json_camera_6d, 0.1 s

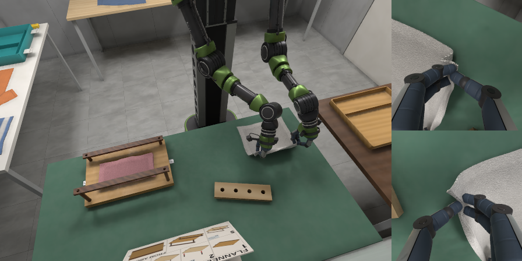R 307 106 1034, 3 56 83, 8 -83 55, 0, tips 0 1 143, 12 17 147, -12 17 146. L 499 62 1056, 3 55 83, 51 70 -49, 0, tips 0 -2 141, 12 -9 144, -12 -14 145. Base. Camera 1773, -4 -60 -80
{"right": {"position": [0.307, 0.106, 1.034], "rotation": [-0.996, -0.049, 0.071, 0.080, -0.829, 0.554], "gripper": 0.000, "thumb": [0.000, 0.001, 0.143], "index": [0.012, 0.017, 0.147], "middle": [-0.012, 0.017, 0.146]}, "left": {"position": [0.499, 0.062, 1.056], "rotation": [0.857, -0.443, 0.263, 0.515, 0.705, -0.488], "gripper": 0.000, "thumb": [0.000, -0.002, 0.141], "index": [0.012, -0.009, 0.144], "middle": [-0.012, -0.014, 0.145]}, "base": [0.000, 0.000, 0.000]}

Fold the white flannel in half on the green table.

{"right": {"position": [0.307, 0.105, 1.034], "rotation": [-0.996, -0.049, 0.071, 0.080, -0.829, 0.554], "gripper": 0.000, "thumb": [0.000, 0.011, 0.137], "index": [0.012, 0.003, 0.142], "middle": [-0.012, 0.008, 0.143]}, "left": {"position": [0.499, 0.062, 1.056], "rotation": [0.857, -0.443, 0.264, 0.515, 0.705, -0.488], "gripper": 0.000, "thumb": [0.000, -0.008, 0.138], "index": [0.012, -0.005, 0.142], "middle": [-0.012, -0.006, 0.142]}, "base": [0.000, 0.000, 0.000]}
